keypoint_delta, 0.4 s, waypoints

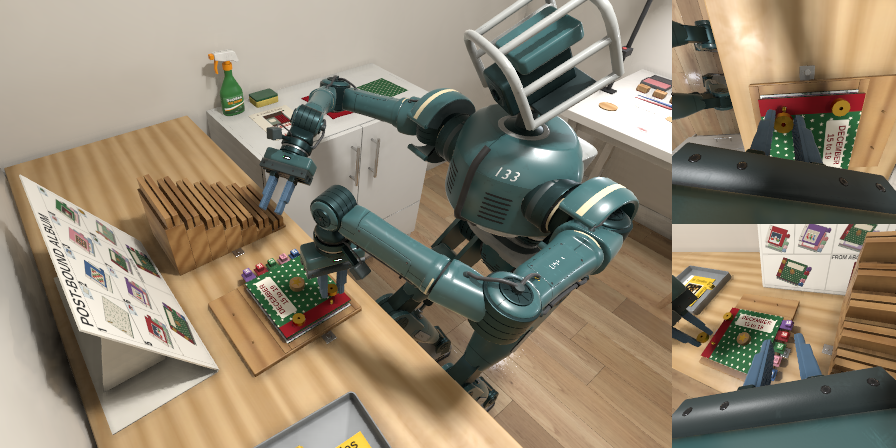R -124 602 721, -34 58 -74, -91 0 42, 28. L 8 669 551, 0 100 0, -94 0 -34, 24. Base. Camera 749, 2 67 74, 100 -2 0

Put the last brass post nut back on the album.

L502518497510500492490500509 B500500500
